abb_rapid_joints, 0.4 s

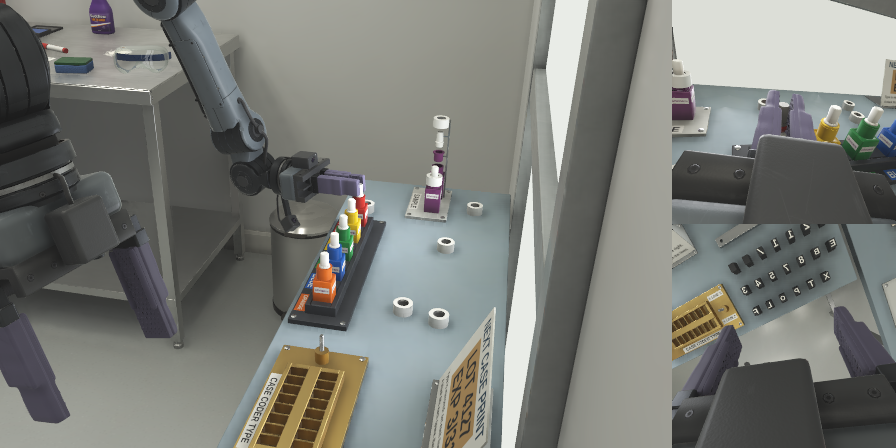R joints -19 -4 4 127 9 -87 -14, 379 -274 271, 34 0 -94, 0 -100 0, 94. L joints -26 14 12 42 -12 77 6, 210 430 92, 100 1 10, 1 -100 0, 11. Torso joints 758. Base. Camera 713 -544 586, -43 78 -46, 87 49 1
T_ROB_R: MoveAbsJ [-19.3,-3.7,4.2,126.8,8.7,-87.2,-14.2], vmax, fine, tool0;
T_ROB_R: g_MoveTo 94.0;
T_ROB_L: MoveAbsJ [-25.8,13.5,11.9,42.5,-12.1,77.5,5.9], vmax, fine, tool0;
T_ROB_L: g_MoveTo 10.7;
Set_torso [758.0];
Set_base [0.0,0.0,0.0];

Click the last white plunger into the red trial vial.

T_ROB_R: MoveAbsJ [-19.3,-3.7,4.5,126.9,8.6,-87.4,-14.4], vmax, fine, tool0;
T_ROB_L: MoveAbsJ [-24.4,13.5,11.0,39.5,-11.7,77.3,5.8], vmax, fine, tool0;
T_ROB_L: g_MoveTo 0.0;
Set_torso [757.1];
Set_base [0.0,-0.1,0.0];
